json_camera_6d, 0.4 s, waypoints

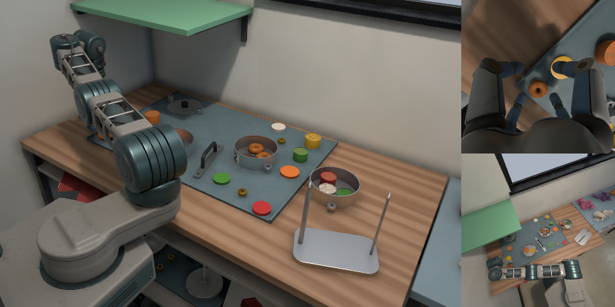R -410 -111 1261, -5 74 67, 83 41 -38, 78, tips 0 -49 157, 49 0 157, 0 49 157, -49 0 158. Base. Camera 667, 2 -84 -55
{"arm": {"position": [-0.410, -0.111, 1.261], "rotation": [0.556, -0.535, 0.636, 0.830, 0.405, -0.384], "gripper": 0.078, "thumb": [0.000, -0.049, 0.157], "index": [0.049, 0.000, 0.157], "middle": [0.000, 0.049, 0.157], "ring": [-0.049, 0.000, 0.158]}, "base": [0.000, 0.000, 0.000]}

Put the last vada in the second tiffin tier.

{"arm": {"position": [-0.410, -0.089, 1.275], "rotation": [0.554, -0.535, 0.638, 0.831, 0.405, -0.382], "gripper": 0.087, "thumb": [0.000, -0.053, 0.157], "index": [0.053, 0.000, 0.157], "middle": [0.000, 0.053, 0.157], "ring": [-0.053, 0.000, 0.158]}, "base": [0.000, 0.000, 0.000]}
